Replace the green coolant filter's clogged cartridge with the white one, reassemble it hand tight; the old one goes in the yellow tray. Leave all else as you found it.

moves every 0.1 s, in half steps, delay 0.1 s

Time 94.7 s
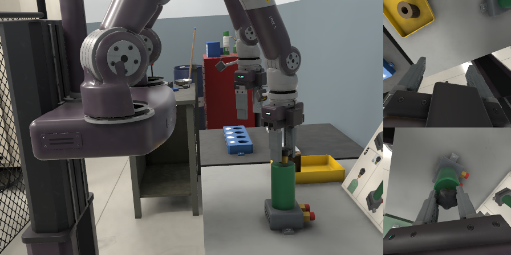C515 R550586483500600500588500548036e515471465 L540571540500600500442500419082e508451536

R496500499502618499500
R498500500500616498500
R498500500500616498500
R498500500502598499500
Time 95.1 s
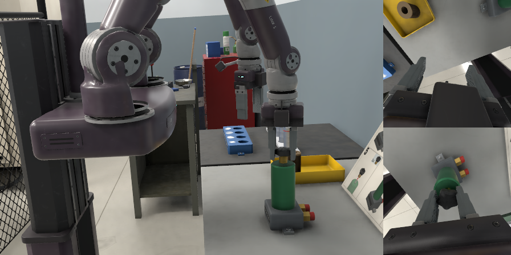C515 R550586483500600500593500464036e515471465 L540571540500600500442500419082e508451536

R498500500500564498500
R499500498500534498500
hold
hold
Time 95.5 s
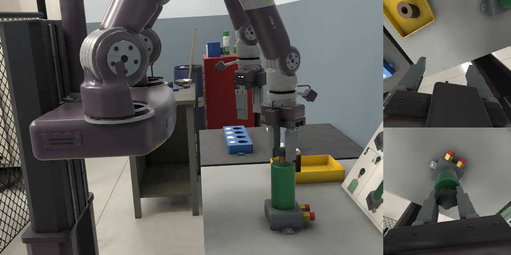C515 R550586483500600500562500422036e515471465 L540571540500600500442500419082e508451536

hold
R499500498500500498518
hold
hold
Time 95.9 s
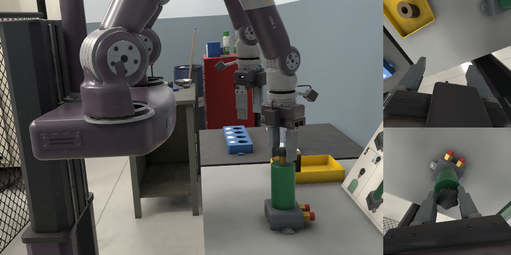C515 R550586483500600500561500421054e515471465 L540571540500600500442500419082e508451536

R498498500
R498496500500480500500
R498498500500446500500
R499498498500414500500
